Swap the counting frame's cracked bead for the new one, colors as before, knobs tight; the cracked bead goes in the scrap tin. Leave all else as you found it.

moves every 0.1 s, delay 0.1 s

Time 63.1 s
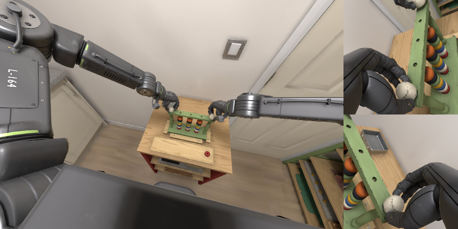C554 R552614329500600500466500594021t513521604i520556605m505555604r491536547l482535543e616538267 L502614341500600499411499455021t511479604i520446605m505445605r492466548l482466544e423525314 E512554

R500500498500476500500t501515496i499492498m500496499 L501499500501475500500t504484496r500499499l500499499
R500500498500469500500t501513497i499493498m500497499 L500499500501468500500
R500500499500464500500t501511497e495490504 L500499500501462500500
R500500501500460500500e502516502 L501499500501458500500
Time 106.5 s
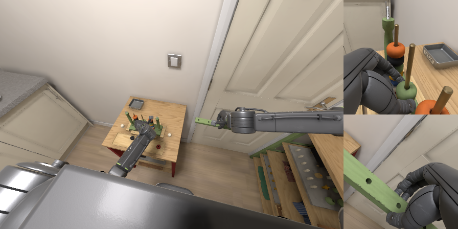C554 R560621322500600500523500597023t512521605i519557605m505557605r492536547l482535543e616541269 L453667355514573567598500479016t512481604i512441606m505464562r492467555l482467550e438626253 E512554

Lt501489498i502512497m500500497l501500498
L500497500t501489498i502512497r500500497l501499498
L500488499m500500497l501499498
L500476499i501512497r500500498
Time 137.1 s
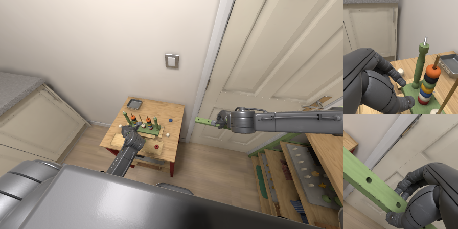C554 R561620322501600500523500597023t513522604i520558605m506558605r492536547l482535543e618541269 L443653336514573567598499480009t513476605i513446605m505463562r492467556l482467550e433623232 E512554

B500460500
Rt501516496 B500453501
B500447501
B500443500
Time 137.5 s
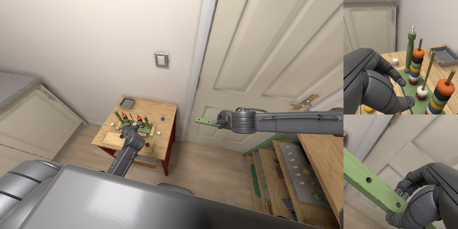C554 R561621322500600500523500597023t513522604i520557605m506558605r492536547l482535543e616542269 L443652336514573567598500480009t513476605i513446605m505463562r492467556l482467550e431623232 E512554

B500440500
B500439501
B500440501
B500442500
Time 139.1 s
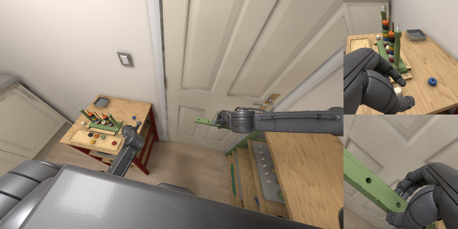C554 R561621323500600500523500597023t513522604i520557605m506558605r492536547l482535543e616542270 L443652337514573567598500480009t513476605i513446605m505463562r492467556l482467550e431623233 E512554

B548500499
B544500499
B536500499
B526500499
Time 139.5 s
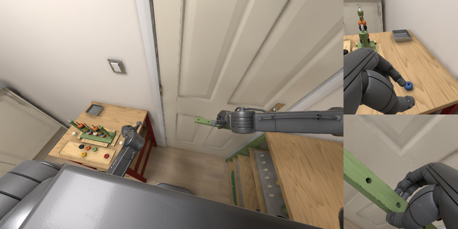C555 R560621321500600500523500597023t513522604i520557605m506558605r492536547l482535543e615541268 L442652335513573567598500480009t513476605i513446605m505463562r492467556l482467550e430623230 E512554

B513500500
hold
hold
hold
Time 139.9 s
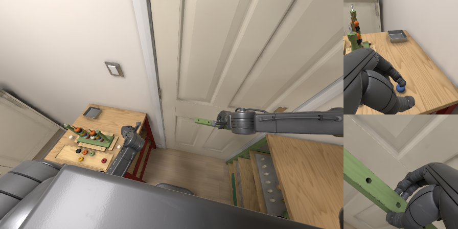C554 R560620322500600500523500597023t513522604i520557605m506558605r492536547l482535543e616541269 L442652335513573567598500480009t513476605i513446605m505463562r492467556l482467550e430623231 E512554

Rt500516495
hold
hold
hold
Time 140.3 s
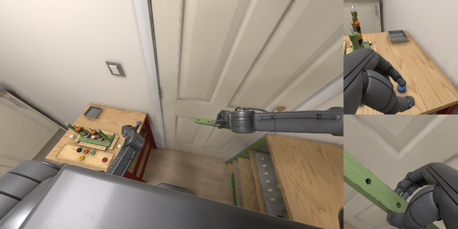C554 R560621322500600500523500597023t512522604i520557605m506558605r492536547l482535543e616541269 L442652336513573567598500480009t513476605i513446605m505463562r492467556l482467550e431623232 E512554

hold
hold
hold
hold
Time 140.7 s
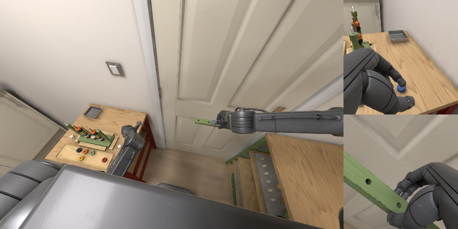C554 R560621322500600500523500597023t511522604i520557605m506558605r492536547l482535543e616542270 L442652336514573567598500480009t513476605i513446605m505463562r492467556l482467550e431623233 E512554

Rt502515496 L499501500i500499500
L493508502500499500500t500506500i500493500
L485518504500497500500t500509500i500491500
L475530508500495500500
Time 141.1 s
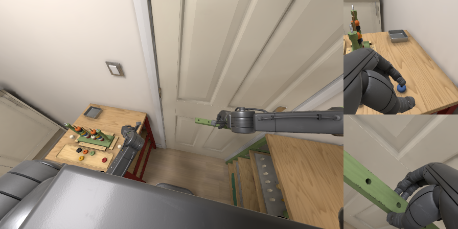C554 R560621322500600500523500597023t512522604i520557605m506558605r492536547l482535543e616541269 L440655337513573567598500481016t513481605i513440605m505463562r492467556l482467550e430623233 E512554

L468539510500494500500
L464545512500493500500e497502517
L462547513500493500500e497502521
Rt503516495 L462546513500493500500e499502524
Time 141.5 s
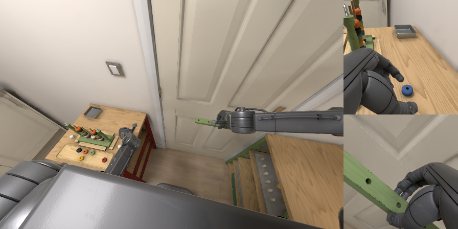C554 R560621322500600500523500597023t512522604i520557605m506558605r492536547l482535543e616541269 L428670342507573568599500489022t512485605i513437605m505463562r492467556l482467550e430624238 E512554

L464543512500493500500e502502526
L471535509500494500500
L479526506500495500500
L488514503
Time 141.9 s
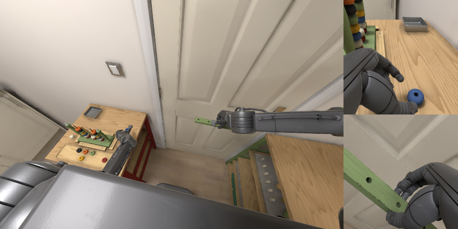C554 R560621322500600500523500597023t513522604i520558605m506558605r492536547l482535543e616542269 L417684346502573569600500497022t512485605i513437605m505463562r492467556l482467550e431624246 E512554

hold
hold
hold
L503508504
L506515510499500499500
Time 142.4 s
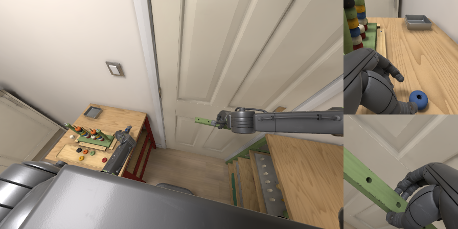C554 R560621322500600500523500597023t513522604i520558605m506558605r492536547l482535543e616542269 L416685346501573568600500498022t512485605i513437605m505463562r492467556l482467550e431624248 E512554

L506518514
L503515514
L501509509
hold
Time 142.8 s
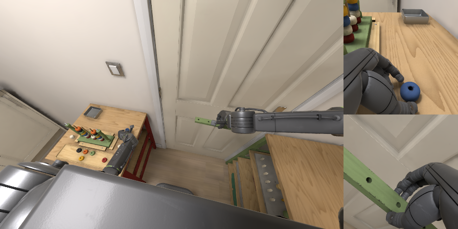C554 R560621322500600500523500597023t513522604i520558605m506558605r492536547l482535543e616542269 L418691351502573568600499498022t512485605i513437605m505463562r492467556l482467550e435625255 E512554

hold
Rt501515496
hold
Lt500496500i500502500
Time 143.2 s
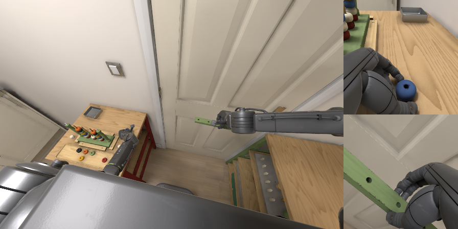C554 R560621322500600500523500597023t513522604i520558605m506558605r492536547l482535543e616542269 L418692351502573568600499498022t512485605i513437605m505463562r492467556l482467550e435625255 E512554

Lt500494500i500505500
Lt500494500
Lt500495500i500504500
Lt500499500i500501500
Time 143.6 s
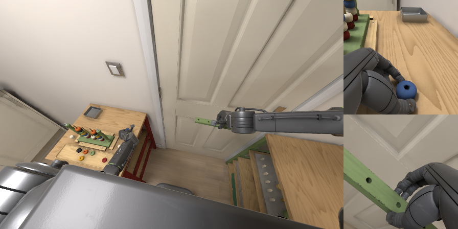C554 R560621322500600500523500597023t513522604i520558605m506558605r492536547l482535543e616542269 L418692351502574568600499498016t513480605i513440605m505463562r492467556l482467550e435625255 E512554

Lt500495499i500505499m500500499r500500499
Lt501491498i501510498m500500497r500500498l500500498
Lt501488497i501512497r500500497l501500498
L500498499m500500497
L500489499t501488497i502512497m500500497r500500498l501499498
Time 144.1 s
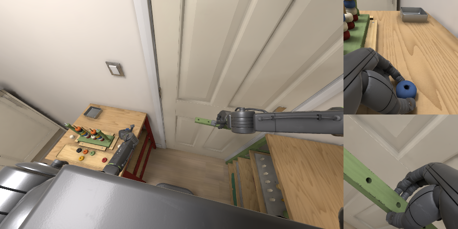C554 R560621322500600500523500597023t513522604i520558605m506558605r492536547l482535543e616542269 L418692351502574568600499498014t513479604i513441605m505463560r492466553l482467548e435625255 E512554

L501478498i502512497r500500498
L509469493500502500500m500500497r500500498l500500498
L520466486501503501500r500500498l500500498e494500474
L533469479501505501500
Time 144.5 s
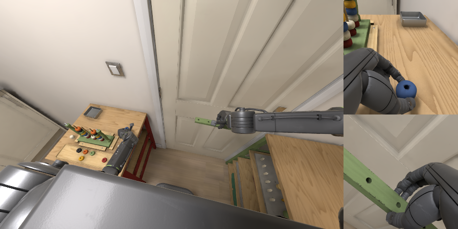C554 R560621322500600500523500597023t513522604i520558605m506558605r492536547l482535543e616542269 L419684350503574568600499497014t513479604i513441605m505463556r492467551l483466546e433625249 E512554

L542474475501506500500m500500498r499500498l500500498
L546478472500507500500e501499472
L548480471500507500500e497497476
L546482471500508500500m500499498r500499499l500499499e498497478
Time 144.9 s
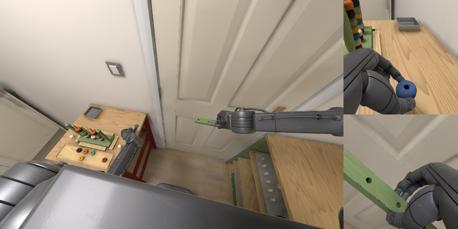C554 R560621322500600500523500597023t513522604i520558605m506558605r492536547l482535543e616541269 L434675342507574567599500489014t513479604i513441605m506463554r492467549l482466544e433624239 E512554

L543483473501507500500e503498479
L535486478501506499500
L526489484501504500500
L515494491r500499499
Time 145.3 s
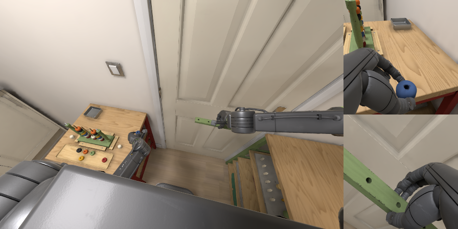C554 R560621322500600500523500597023t513522604i520558605m506558605r492536547l482535543e616541270 L448669333512573567598500482014t513479604i513441605m506462552r492466548l482465543e434624232 E512554

L507497496500501500500
hold
hold
L499500499
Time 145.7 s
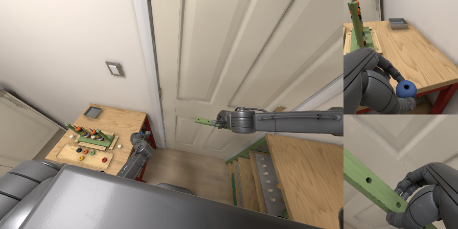C554 R560621322500600500523500597023t513522604i520558605m506558605r492536547l482535543e616541269 L451668332513573567598500480014t513479604i513441605m506462552r492465547l482465543e435624231 E512554

hold
hold
B496500500
B485500500
B470500500
